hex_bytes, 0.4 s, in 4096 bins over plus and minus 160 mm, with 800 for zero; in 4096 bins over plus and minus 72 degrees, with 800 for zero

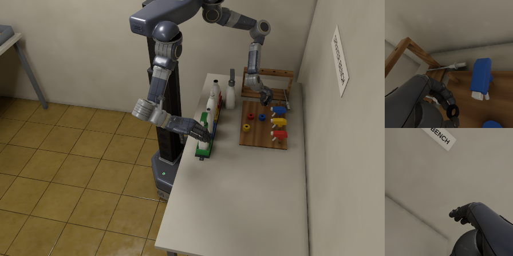R -11 919 860, 41 91 -7, 89 -42 -16, 96, tips 15 -12 123, 21 106 124, 4 106 125, -13 107 122, -28 104 102. L 402 1246 1447, 0 100 0, -83 0 -55, 19, tips 15 -30 124, 24 -64 125, 6 -63 125, -10 -42 56, -22 -41 51. Base. Camera 1331, -2 71 71, 100 3 0

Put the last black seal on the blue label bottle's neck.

800800800800800800000800800800800800800800800800800800800800800800733AA159780280299AF58800800800800800800800800800800800800800800800800800800
